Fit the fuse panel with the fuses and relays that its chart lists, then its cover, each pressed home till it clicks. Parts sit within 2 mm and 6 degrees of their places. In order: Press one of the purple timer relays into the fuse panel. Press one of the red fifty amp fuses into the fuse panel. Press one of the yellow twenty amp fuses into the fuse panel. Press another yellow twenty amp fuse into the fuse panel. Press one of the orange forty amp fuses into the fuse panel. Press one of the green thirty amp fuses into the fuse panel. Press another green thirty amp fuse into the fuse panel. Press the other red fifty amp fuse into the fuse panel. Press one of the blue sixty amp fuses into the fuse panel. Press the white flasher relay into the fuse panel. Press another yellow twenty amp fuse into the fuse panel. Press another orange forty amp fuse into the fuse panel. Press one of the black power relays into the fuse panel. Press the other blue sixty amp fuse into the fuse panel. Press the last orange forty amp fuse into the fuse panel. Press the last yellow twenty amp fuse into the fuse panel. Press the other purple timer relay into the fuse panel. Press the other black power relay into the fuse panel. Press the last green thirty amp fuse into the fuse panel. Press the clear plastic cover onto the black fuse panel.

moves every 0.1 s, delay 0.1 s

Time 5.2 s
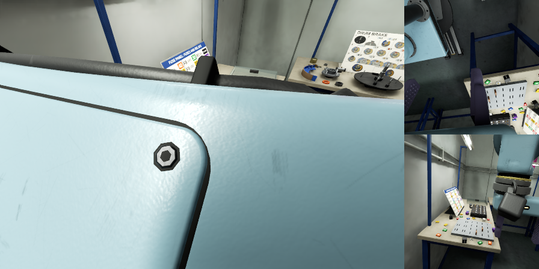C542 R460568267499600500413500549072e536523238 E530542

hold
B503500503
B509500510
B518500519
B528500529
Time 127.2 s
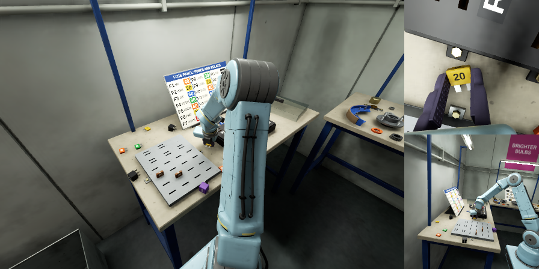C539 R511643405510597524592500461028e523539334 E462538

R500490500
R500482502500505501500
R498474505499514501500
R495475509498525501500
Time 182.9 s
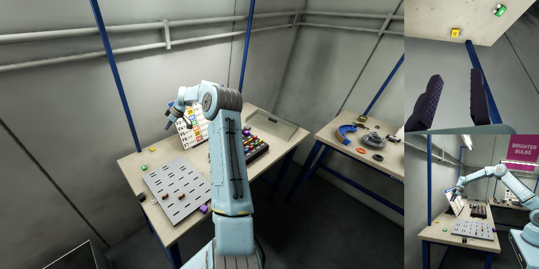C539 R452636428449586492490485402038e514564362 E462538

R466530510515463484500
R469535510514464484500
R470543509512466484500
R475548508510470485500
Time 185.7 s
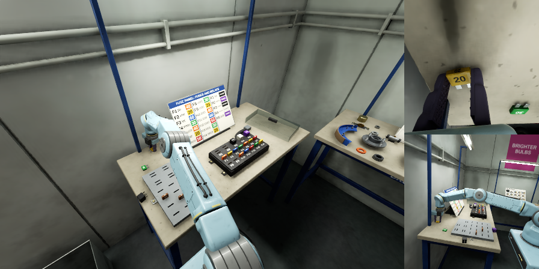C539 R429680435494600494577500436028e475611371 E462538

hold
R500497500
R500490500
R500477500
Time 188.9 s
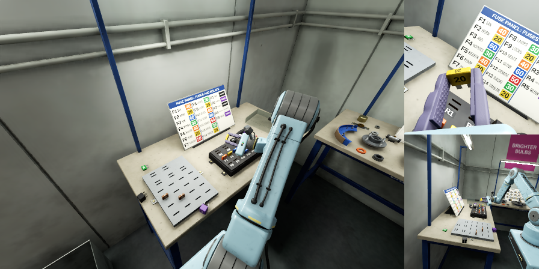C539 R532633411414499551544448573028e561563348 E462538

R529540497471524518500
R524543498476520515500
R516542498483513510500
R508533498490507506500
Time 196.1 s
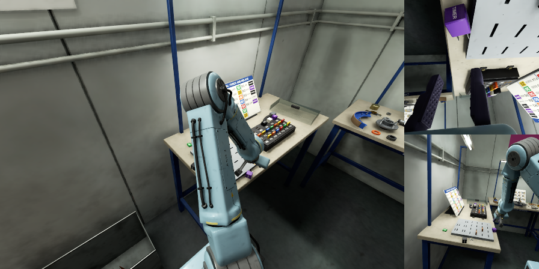C539 R559660393527587542416500555038e502551349 E462538

B500507500
hold
hold
hold
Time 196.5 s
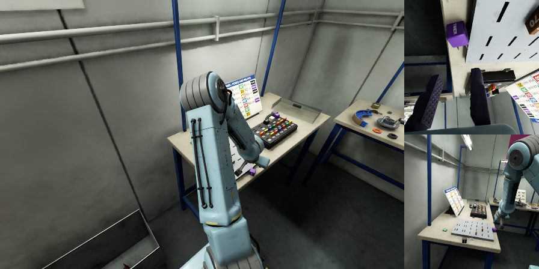C539 R559660393527587542416500555038e502551349 E462538

hold
R499509499499497499500
R498517498498495498500
R497518498499499500500
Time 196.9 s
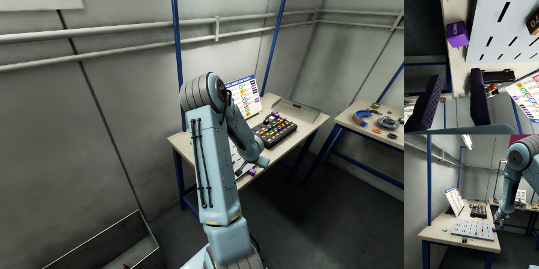C538 R559661393527587542415501553038e501553351 E462538

R498514498501504502500
R499508499502504501500
hold
hold
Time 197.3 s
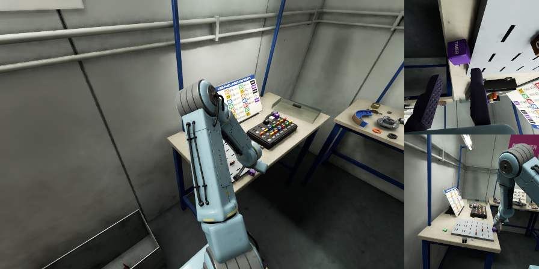C539 R558668392527587542416500555038e497559355 E462538

hold
hold
hold
R501499500
hold
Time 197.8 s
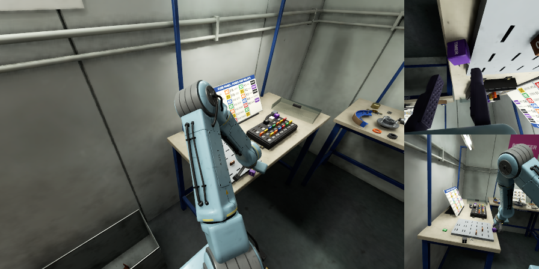C539 R558667392527587542416500555038e497559355 E462538

hold
hold
R502507502500499500500
R503514505500498500500
R503516506500498500500
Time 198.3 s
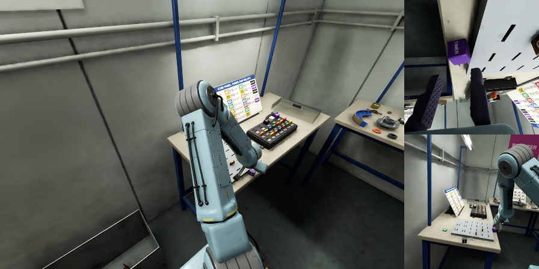C538 R559668393527587542416500554038e497561357 E462538

R502514504
R501510502
R501507501
hold
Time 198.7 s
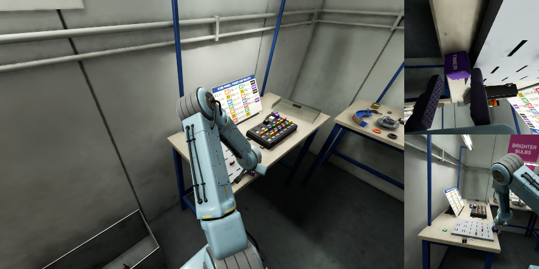C539 R560674395526587543415500553038e497567361 E462538

hold
hold
R500500500500500500462
hold
hold
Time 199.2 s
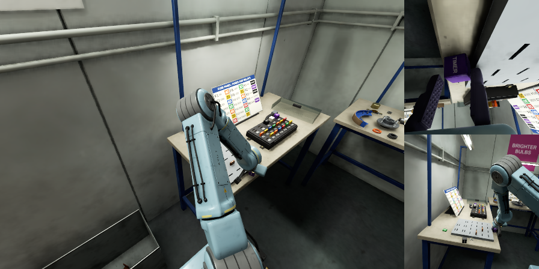C539 R560675395526587543415500553038e497568362 E462538

hold
hold
hold
hold
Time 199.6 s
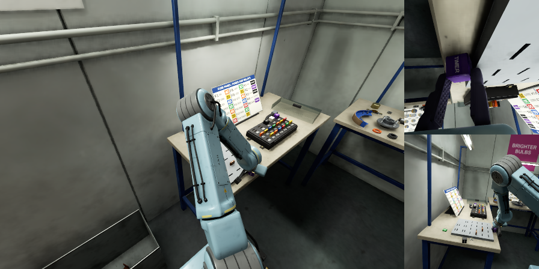C539 R560675395526587543415500553027e497568362 E462538

hold
R499496500e505493496
R499490501e507486492
R500477501
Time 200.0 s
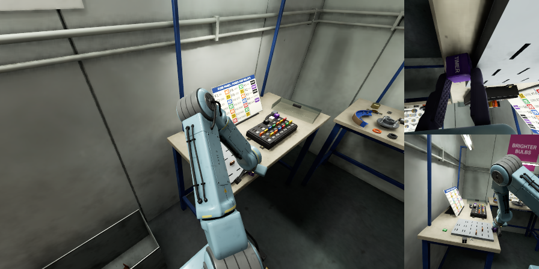C539 R560675395527587542415500553027e497567361 E462538

R500462502500499501500
R500462503499496501500
R503477505496493501500
R503490509495491500500e534482485
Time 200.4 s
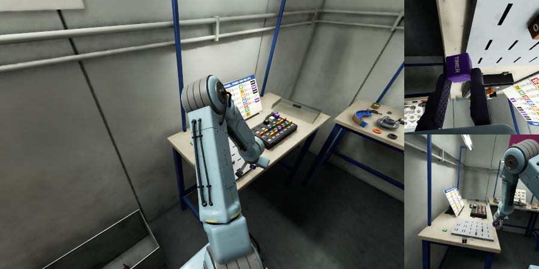C538 R560662396525587542414500551027e503553351 E462538

R504493510495491500500e529488490
R504493510495490500500e514497497
R504495511493488499500e501504505
R504497511492487499500
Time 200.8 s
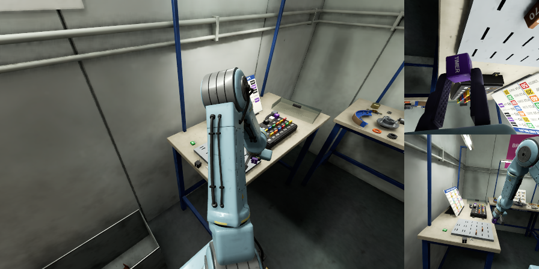C538 R561657400519590539407503538027e514548347 E462538

R505497512491486499500
R507497517488480497500
R509497522486474495500
R513497527485470493500
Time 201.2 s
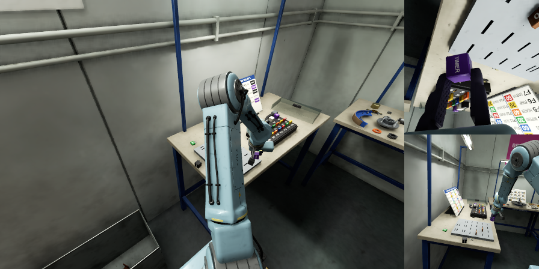C539 R564656406513595529401509514027e512553352 E462538

R517496534485466490500
R519497540486464485500
R521497543488465480500e499533524
R522497545490466476500e493536523
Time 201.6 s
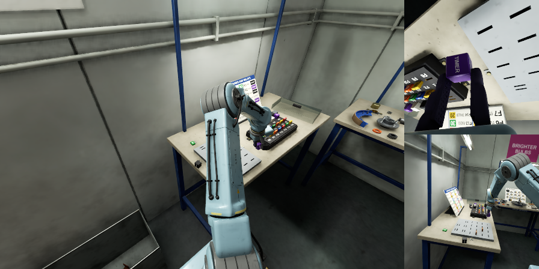C539 R570655421517597514410522461027e514564362 E462538

R522498546492468473500e490537521
R522499546492470471500e489540520
R522499546490471470500
R521499544488470470500
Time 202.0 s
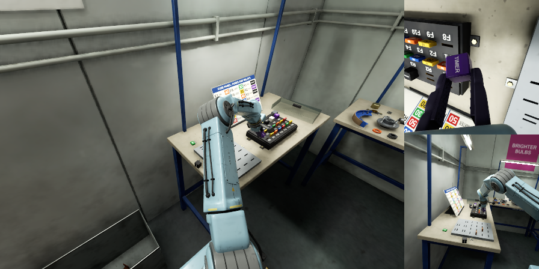C539 R580653441548586515453540421026e511581372 E462538

R519500543487468472500
R518502542486467474500
R517503540485466476500
R514505538486466478500
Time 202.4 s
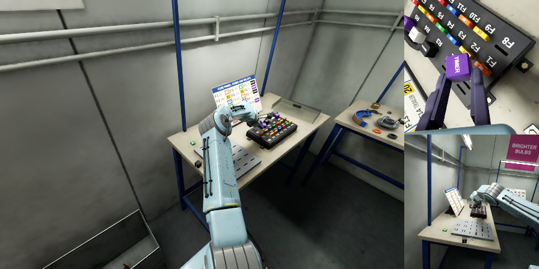C539 R589654460570565528511530405026e513599378 E462538

R512508534489468481500
R509509526492475486500
R505508515496485492500
R502506506499493497500
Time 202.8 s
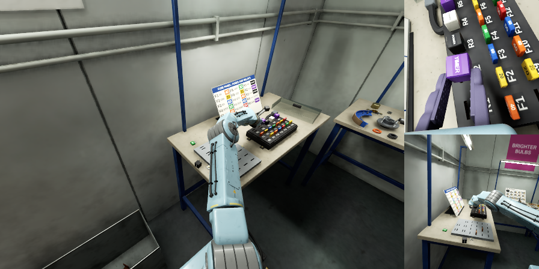C539 R594657474570552550557503418026e521608380 E462538

R501503502500497499500
hold
hold
hold
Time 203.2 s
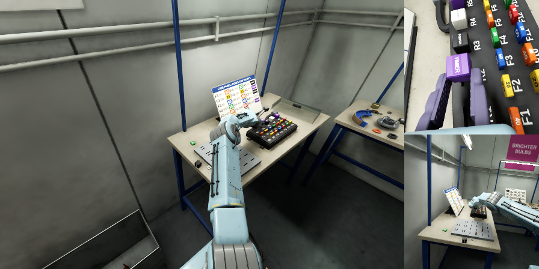C539 R595658476568550554562500421026e523609380 E462538

R499504501
R499509501501500499500
R500512501
R500511501
R500510500
